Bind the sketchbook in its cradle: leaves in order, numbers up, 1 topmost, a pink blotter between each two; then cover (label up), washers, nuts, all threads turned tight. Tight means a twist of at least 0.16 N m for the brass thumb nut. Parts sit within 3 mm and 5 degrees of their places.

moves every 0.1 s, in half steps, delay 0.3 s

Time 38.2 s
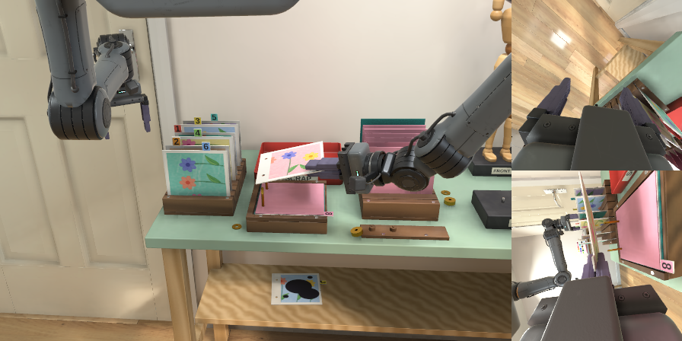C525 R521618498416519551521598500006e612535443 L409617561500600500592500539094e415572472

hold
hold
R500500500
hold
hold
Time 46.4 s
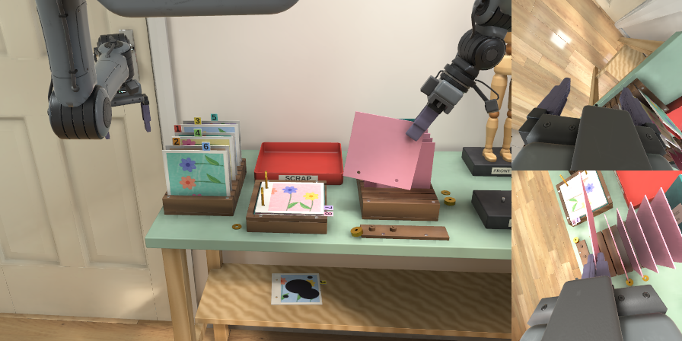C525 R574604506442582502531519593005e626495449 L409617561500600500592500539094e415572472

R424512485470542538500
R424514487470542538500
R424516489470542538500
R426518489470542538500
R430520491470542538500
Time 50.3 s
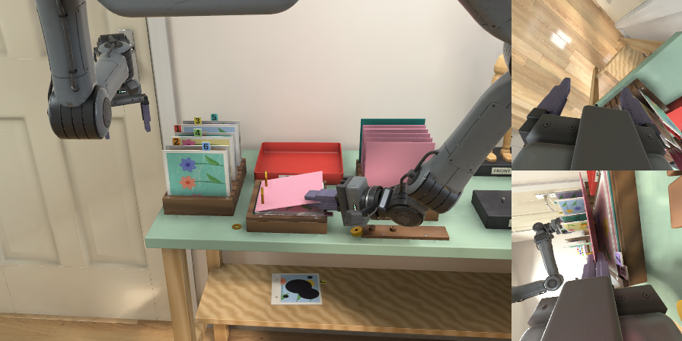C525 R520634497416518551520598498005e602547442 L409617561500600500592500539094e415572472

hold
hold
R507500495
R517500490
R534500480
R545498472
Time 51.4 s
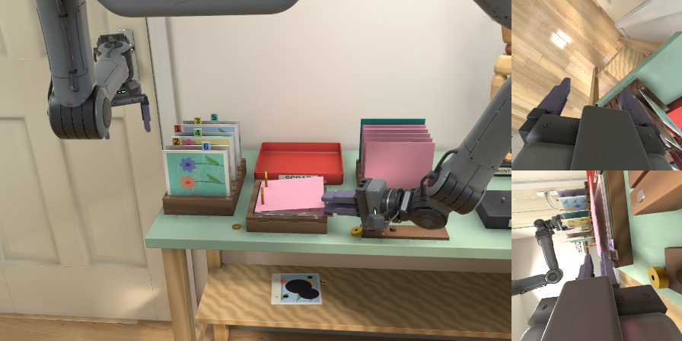C525 R529633491415519549522597500016e605542440 L409617561500600500592500539094e415572472

R456434489528458466500
R449442498528458464500
R445452511528458464500
R438464524528458464500
R434472534530458464500
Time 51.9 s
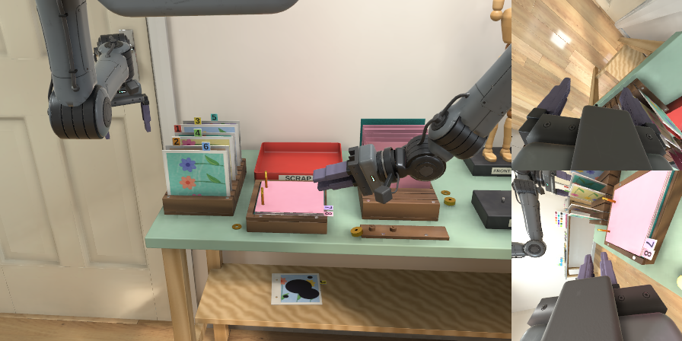C525 R522617487410535527543585532016e618525449 L409617561500600500592500539094e415572472

R432476539530458464500
R433478541530460462500
R433482543530460462500
R433486545530460464500
R433488547530460464500e432542617
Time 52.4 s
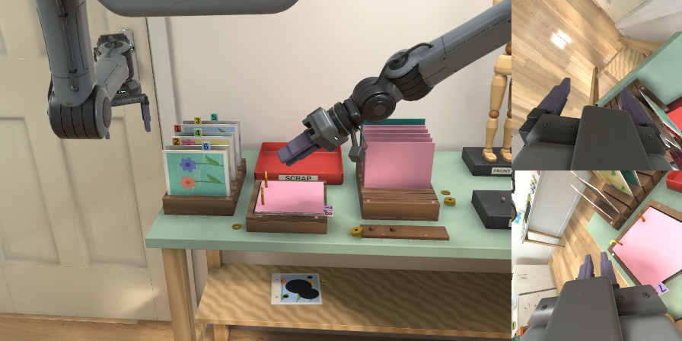C525 R505608495421561506547554570016e618524460 L409617561500600500592500539094e415572472

R435490546530462464500e413532630
R437492546528464464500e401524627
R441498542524466469500
R450510532519474475500
R460526521512484484500
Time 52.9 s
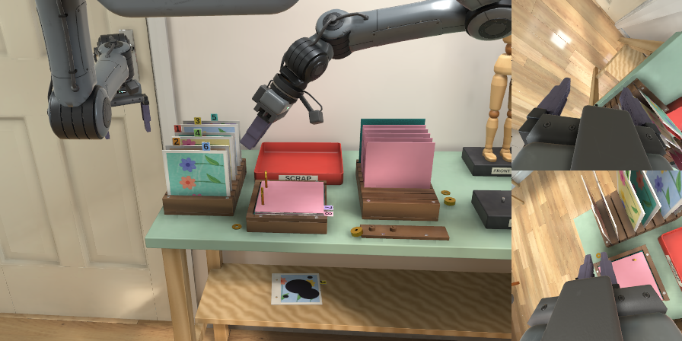C525 R486605507445583502527516595016e601536488 L409617562500600500592500539094e415572472

R469540510507492491500
R474550503
R478550501
R480544500
R486530502
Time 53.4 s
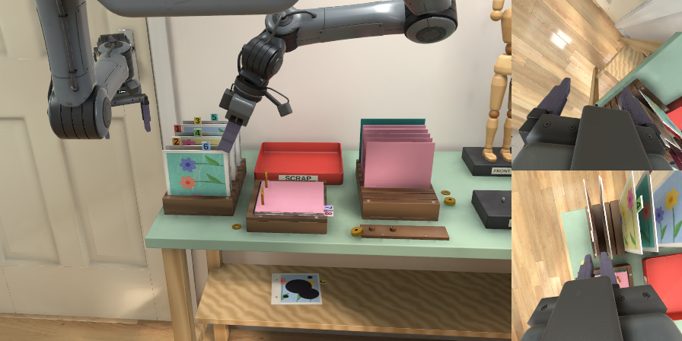C525 R475611514459591505511500599016e579540507 L409617561500600500592500539094e415572472

R492518503
R496508500
hold
hold
hold
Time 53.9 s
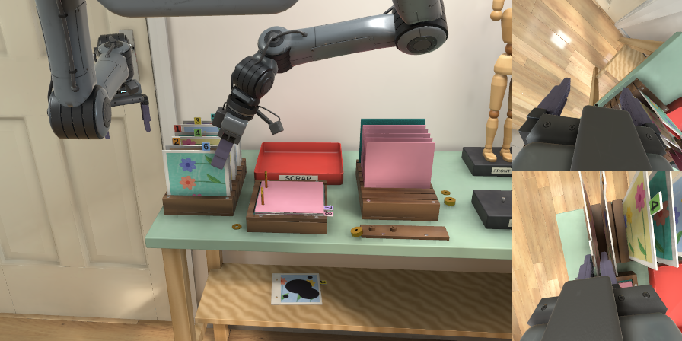C525 R471620514459591505511500599016e574545505 L409617561500600500592500539094e415572472

R500500500500500500484
hold
hold
hold
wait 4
R500496500
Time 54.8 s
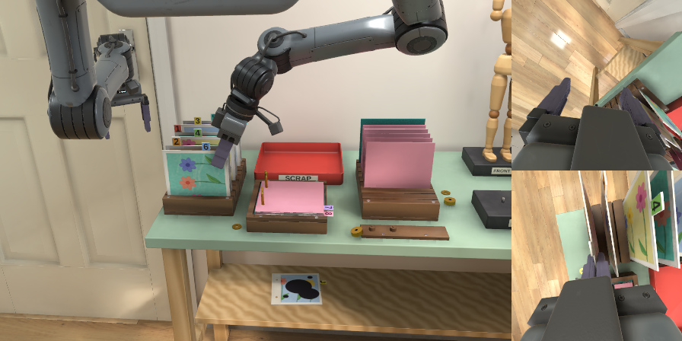C525 R470620514459591505511500599006e574545505 L409617561500600500592500539094e415572472

R500486500
R500468500
R500450500e502480520
R512438499498502500500e513472521
R528432499496502502500
R552434494495506507500
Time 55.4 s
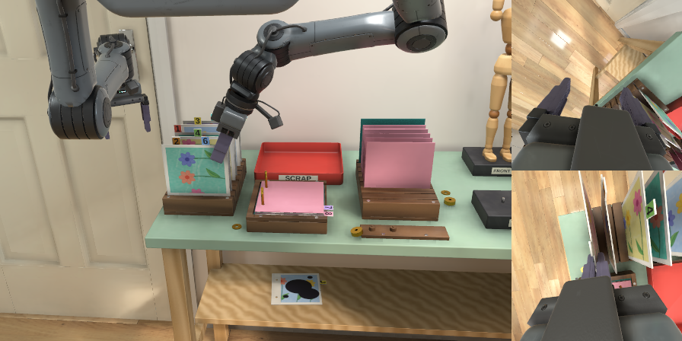C525 R470615514459591505511499599006e574544506 L409617561500600500592500539094e415572472

R577442488493510509500
R595450486490514513500
R599456484484520520500
R595466482479528527500
R586480479476534531500
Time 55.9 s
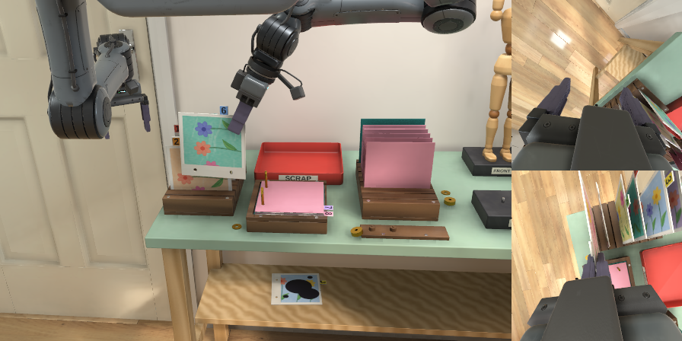C525 R484598512454589504517505598006e587536505 L409617561500600500592500539094e415572472

R576492476472538536500
R566504476470540538500
R558514477471542540500
R554520477469544540500
R546526478469544540500
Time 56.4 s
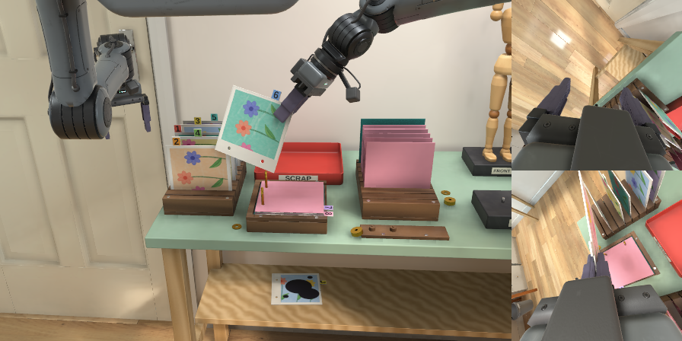C525 R508591507432573503540534585006e616521474 L409617561500600500592500539094e415572472

R532532480468544538500
R516540484468544538500
R504548487470544538500
R499552490471544540500e480554488
R497552490468544538500
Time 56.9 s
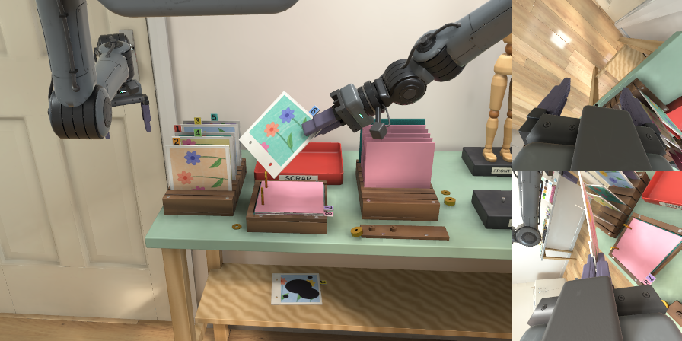C525 R520598501413547517549572549006e623512454 L409617561500600500592500539094e415572472

R497552492470542536500
R497552492474538531500
R500548496481528525500
R500540498490518513500
R500530500495508505500
